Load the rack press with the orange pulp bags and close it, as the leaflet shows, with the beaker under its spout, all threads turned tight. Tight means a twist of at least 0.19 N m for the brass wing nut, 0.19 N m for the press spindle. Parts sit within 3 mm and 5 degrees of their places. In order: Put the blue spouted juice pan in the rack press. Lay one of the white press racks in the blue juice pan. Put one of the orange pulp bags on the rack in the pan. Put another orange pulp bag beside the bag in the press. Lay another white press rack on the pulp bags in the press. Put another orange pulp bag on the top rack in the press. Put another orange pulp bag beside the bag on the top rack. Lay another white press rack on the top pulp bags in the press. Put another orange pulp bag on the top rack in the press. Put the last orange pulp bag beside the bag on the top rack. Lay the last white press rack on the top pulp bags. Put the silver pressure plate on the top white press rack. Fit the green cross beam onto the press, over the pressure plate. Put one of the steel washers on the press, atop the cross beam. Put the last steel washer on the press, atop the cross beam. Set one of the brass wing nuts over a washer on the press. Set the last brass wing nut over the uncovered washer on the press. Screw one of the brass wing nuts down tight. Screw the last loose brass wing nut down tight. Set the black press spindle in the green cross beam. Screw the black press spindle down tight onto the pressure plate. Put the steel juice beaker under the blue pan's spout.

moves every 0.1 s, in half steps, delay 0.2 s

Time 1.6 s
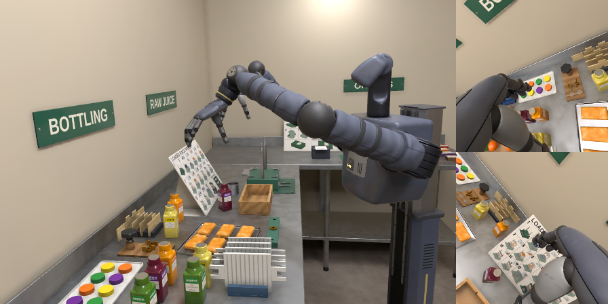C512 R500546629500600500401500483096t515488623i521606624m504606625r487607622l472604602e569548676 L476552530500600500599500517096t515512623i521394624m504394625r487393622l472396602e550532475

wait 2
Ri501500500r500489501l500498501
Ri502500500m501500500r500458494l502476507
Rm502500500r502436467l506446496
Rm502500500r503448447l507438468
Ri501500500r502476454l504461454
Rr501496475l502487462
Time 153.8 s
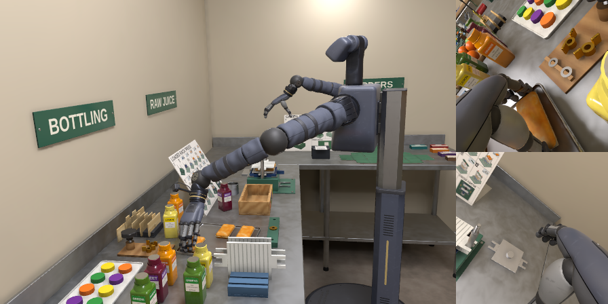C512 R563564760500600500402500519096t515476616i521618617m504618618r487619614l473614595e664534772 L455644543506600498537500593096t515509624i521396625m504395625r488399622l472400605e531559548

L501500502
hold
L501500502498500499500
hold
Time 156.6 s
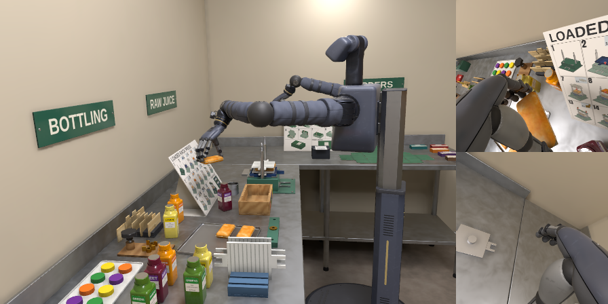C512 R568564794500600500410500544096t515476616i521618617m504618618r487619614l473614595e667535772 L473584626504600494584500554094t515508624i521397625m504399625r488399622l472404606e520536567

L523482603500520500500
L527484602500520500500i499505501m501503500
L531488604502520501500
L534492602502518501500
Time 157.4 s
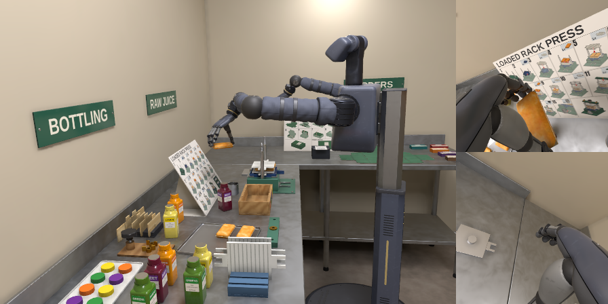C512 R568564794500600500410500544096t515476616i521618617m504618618r487619614l473614595e667535772 L485580668502600493595500530094t515507624i520398625m505399625r488399622l472404606e517533596

L556506590502518501500e516502572
L561510588502518501500e519504568
L567512583500518500500e523504570
L572514578500520500500e524504564
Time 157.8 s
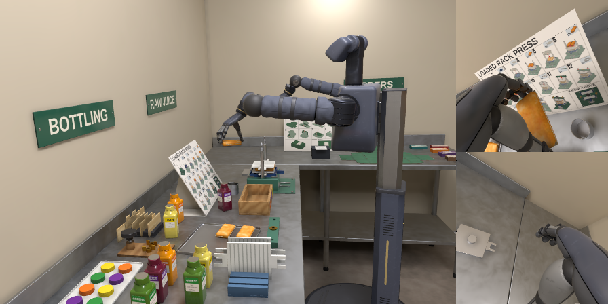C512 R569564794500600500410500544096t515476616i521618617m504618618r487619614l473614595e667535772 L498581690501600493599500515094t515507624i520398625m505399625r488399622l472404606e521533616

L575514575502520501500
L579516570502518501500
L582518567500518500500
L585520564500520500500
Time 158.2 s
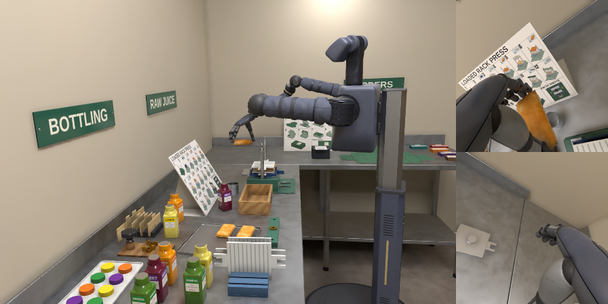C512 R569564794500600500410500544096t515476616i521618617m504618618r487619614l473614595e667535772 L512584705500600493600500503094t515507624i520398625m505399625r488399622l472404606e526534627

L586524560500520500500e536512555
L582534552500518500500e534514546
L575548544501518498500e531520541
Re500504500 L545570524e520550523
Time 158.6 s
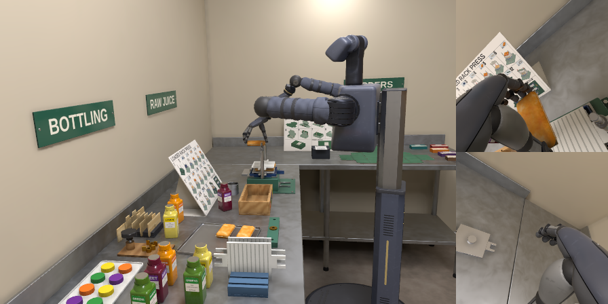C512 R569564794500600500410500544096t515476616i521618617m504618618r487619614l473614595e667535772 L532590719499600493599500487094t515507624i520398625m505399625r488399622l472404606e535538642

L515584507502504501500e508570507
L499580498e504568499
L499562498t500492502m499503501r501502500e507562498
L499534498e505542497
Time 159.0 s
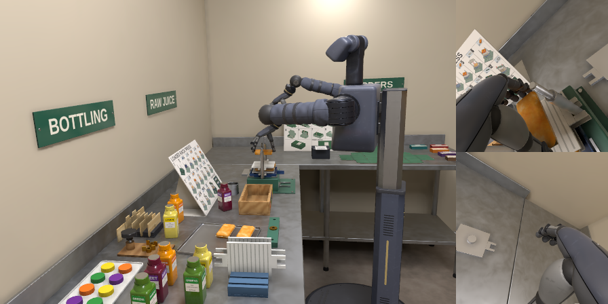C512 R569564794500600500410500544096t515476616i521618617m504618618r487619614l473614595e667535772 L539605723499600493598500481094t515507624i520398625m505399625r488399622l472404606e538547645

Lt500490502i500505502m499505501l500499500e502514501
hold
hold
hold
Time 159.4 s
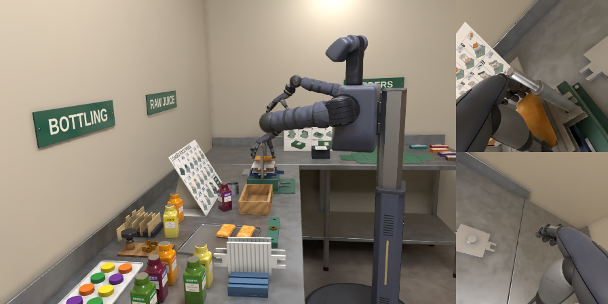C512 R569564794500600500410500544096t515476616i521618617m504618618r487619614l473614595e667536772 L538611723499600493598500482094t515508624i520398625m504399626r488399622l472403606e539555644

hold
R499498498
L501500498m501504500r500503501
R499498498
hold
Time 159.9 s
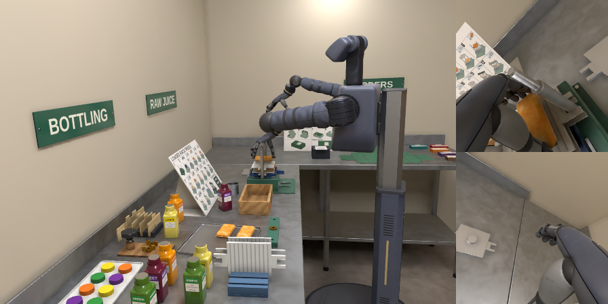C512 R568564794500600500410500544096t515476616i521618617m504618618r487619614l473614595e667536772 L538611723499600494598500482094t515508624i521398625m504400626r488400622l472403606e538555644

Lt499489502r500501500
hold
L501502498
L501510498498500499500
L501516498
L500516500
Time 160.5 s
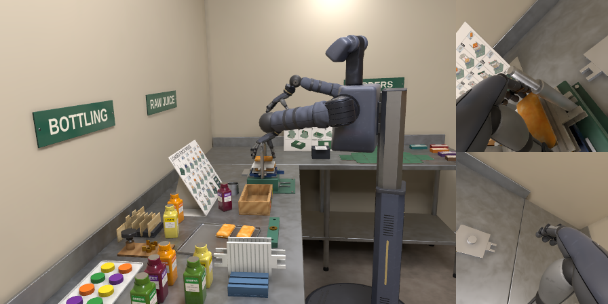C512 R568564794500600500410500544096t515476616i521618617m504618618r487619614l473614595e667536772 L538612722499600493598500482094t515508624i521398625m504400626r488400622l472403606e539556644

L500510500t500495501i500503501m500502500r500501500
Lt500501500i500501500m500501500r500500501
Lt500501500i500499500m500498500r500498500l500499499
Lt500502499i500497499m500497500r500497500l500498499
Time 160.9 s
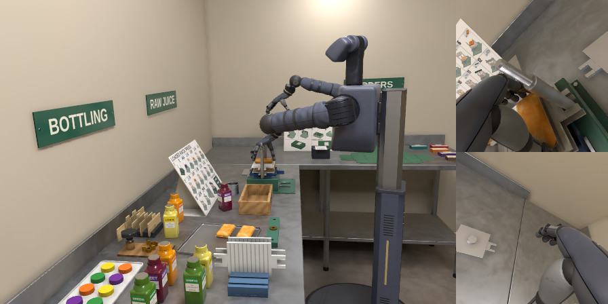C512 R568564794500600500410500544096t515476616i521618617m504618618r487619614l473614595e667536772 L538615722499600493598500482094t515508624i521398625m504400626r488399622l472403606e539557644

Lt500501500i500495498m500495500r500496500l500496498
Lt500504499i500493497m500494499r500494499l500493496
Li500494497l500494496
Li500490495l500495497
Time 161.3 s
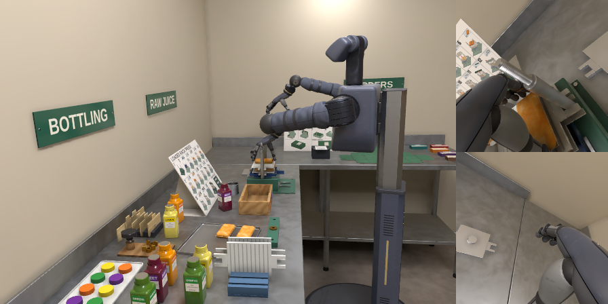C512 R568564794500600500410500544096t515476616i521618617m504618618r487619614l473614595e667536772 L538615722499600493598500482096t515512623i521396625m504396626r488396622l472400605e539557644

Li500494497r500498499
Li500499499
hold
hold
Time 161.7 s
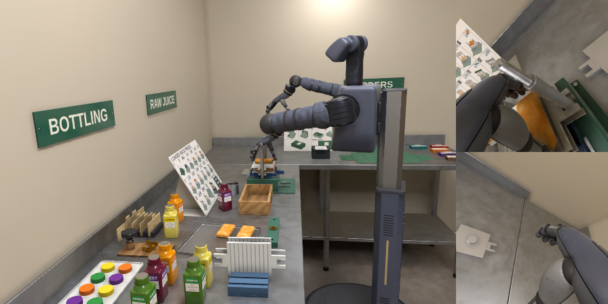C512 R568564794500600500410500544096t515476616i521618617m504618618r487619614l473614595e667536772 L538615722499600493598500482096t515515622i521392623m504392625r488392621l472394601e539557644

L500490500t501501499i501493497m500498499r500498499l500498499
L500478500t501502499i501491496m500497499
L501460498i501492497m500498499
L501444498t500501499
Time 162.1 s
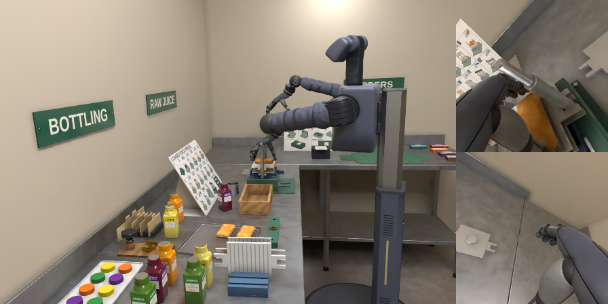C512 R568564794500600500410500544096t515476616i521618617m504618618r487619614l473614595e667536772 L538613722499600493598500482096t515515622i521395624m504391624r488390620l472393600e539556644

L500434500i500498499
L498434499i500501500l500499499e495460503
Re502494499 L500458500
hold
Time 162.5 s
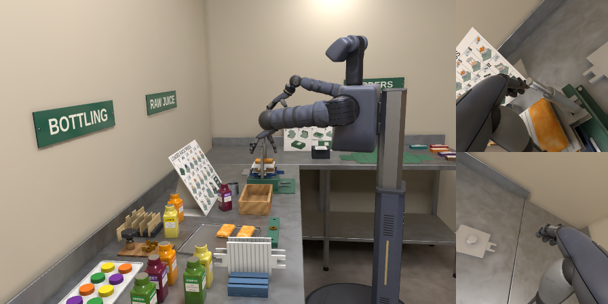C512 R568564794500600500410500544096t515476616i521618617m504618618r487619614l473614595e667536772 L538601722499600493598500482096t515516621i521389622m504390624r488389620l472392600e537549644

Ll500499499
hold
hold
L501500498l499498499
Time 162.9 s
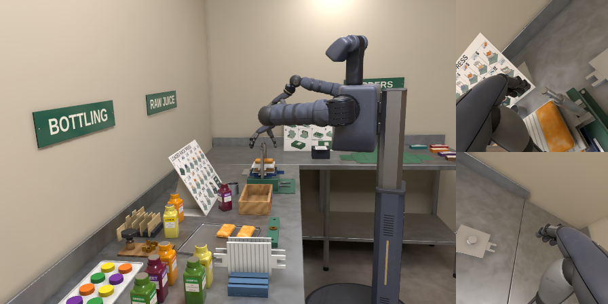C512 R568564794500600500410500544096t515476616i521618617m504618618r487619614l473614595e667535772 L538598722499600493598500482096t515516621i521390622m504390624r488389620l473394601e537548644

Lt505497502i500498499m500499500l500499499
Lt531478503i501490495m500492499r499497499l499499499
Lt556446492i503479487m500481495r498488495l498497498
Lt556418472i505471478m500470488r496476487l494493495
Lt521407455i504478482m500472486r496474484l490486488
